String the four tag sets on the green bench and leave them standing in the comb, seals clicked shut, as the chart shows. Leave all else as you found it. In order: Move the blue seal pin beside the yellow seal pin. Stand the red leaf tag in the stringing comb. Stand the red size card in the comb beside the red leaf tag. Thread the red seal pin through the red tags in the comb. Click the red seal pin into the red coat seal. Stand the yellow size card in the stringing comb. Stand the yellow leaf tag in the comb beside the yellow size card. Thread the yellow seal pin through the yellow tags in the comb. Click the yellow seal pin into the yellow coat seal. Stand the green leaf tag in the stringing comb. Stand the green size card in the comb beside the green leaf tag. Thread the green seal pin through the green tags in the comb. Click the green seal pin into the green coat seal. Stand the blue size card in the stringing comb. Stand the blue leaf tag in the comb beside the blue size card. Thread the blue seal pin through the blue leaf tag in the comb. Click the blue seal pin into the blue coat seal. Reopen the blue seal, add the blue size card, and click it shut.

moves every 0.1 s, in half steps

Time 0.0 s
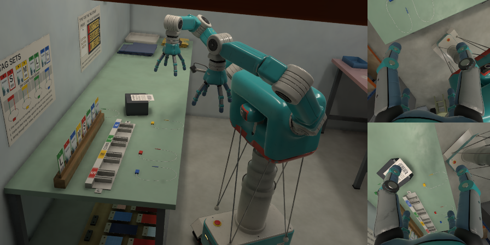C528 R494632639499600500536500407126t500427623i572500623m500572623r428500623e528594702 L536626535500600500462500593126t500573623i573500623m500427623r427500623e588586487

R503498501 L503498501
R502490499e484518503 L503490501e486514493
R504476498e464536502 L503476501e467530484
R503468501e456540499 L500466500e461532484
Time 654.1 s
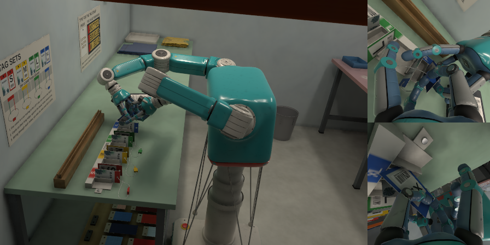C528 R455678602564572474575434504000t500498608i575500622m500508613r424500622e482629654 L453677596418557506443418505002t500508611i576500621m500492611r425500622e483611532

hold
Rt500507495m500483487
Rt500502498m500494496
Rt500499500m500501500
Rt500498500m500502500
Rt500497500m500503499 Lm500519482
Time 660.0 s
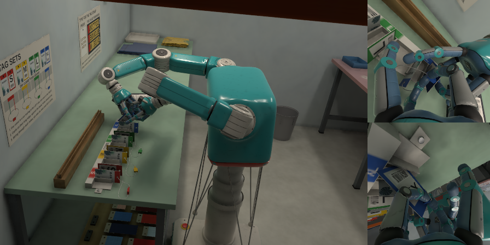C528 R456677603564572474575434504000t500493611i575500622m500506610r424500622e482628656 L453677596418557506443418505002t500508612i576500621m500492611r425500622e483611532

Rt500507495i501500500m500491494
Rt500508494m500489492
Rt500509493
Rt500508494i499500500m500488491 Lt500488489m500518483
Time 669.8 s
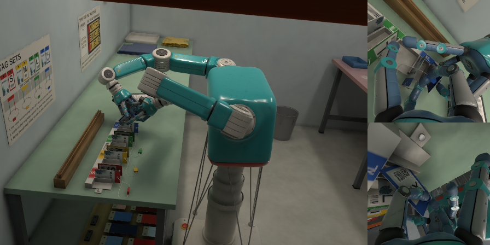C528 R456677602564572474575434504004t500492611i596500609m500509612r403500608e482628655 L454678595418557506443418506002t500508611i576500621m500492611r425500622e482611531

Rt500505500m500494499
Rt500501499m500498498
Rt500502497i498500501m500495495r502500502
Rt500504495i495500504m500492492r505500505
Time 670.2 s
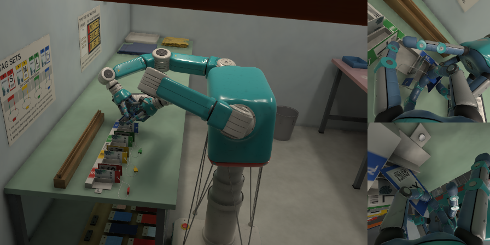C528 R456677602564572474575434504002t500493612i596500609m500508612r403500608e482628655 L454678595418557506443418506002t500508611i576500621m500492611r425500622e482611531

Ri495500504m500492494r507500505
Ri495500504r506500505
Rt500504498i495500504m500493496r505500504
Ri495500504r506500504
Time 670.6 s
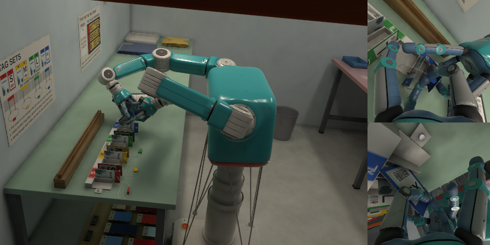C528 R456677602564572474575434504000t500493610i590500614m500507610r410500614e482628655 L454678595418557506443418505002t500508611i576500621m500492611r425500622e483611531

Ri494500504
hold
Rt500504497i495500503m500493495r505500503 Lm500517485
Ri494500503r506500503
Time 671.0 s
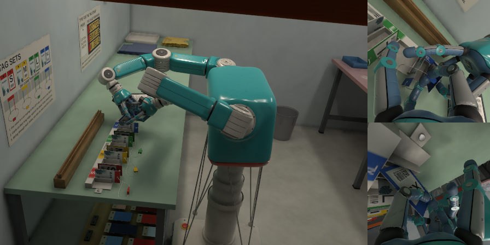C528 R456677602564572474575434504000t500494611i584500617m500507611r416500618e482628655 L454678595418557506443418506002t500508611i576500621m500492611r425500622e482611531

hold
Rt500505496i495500502m500492494r504500502
R502496499t500506496i495500502m500490493r504500502
R502494499
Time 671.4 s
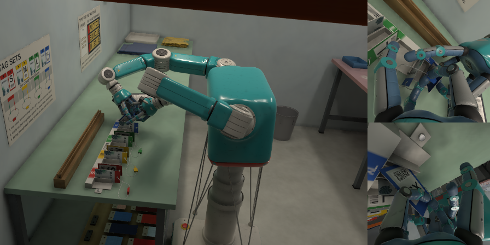C528 R456677602564572474575434504000t500494610i578500621m500507611r422500621e482628655 L454678595418557506443418506002t500508611i576500621m500492611r425500622e482611531

hold
Rm500490493
hold
hold
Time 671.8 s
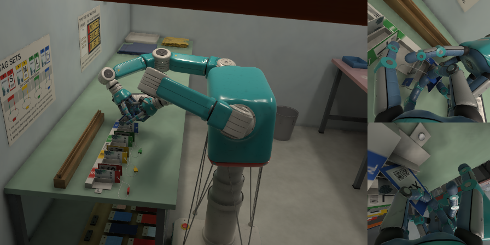C528 R456677602564572474575434504000t500494611i576500621m500506611r424500622e482628655 L454678595418557506443418506002t500508611i576500621m500492611r425500622e482611531

L503498501
hold
L502498504
R501496497
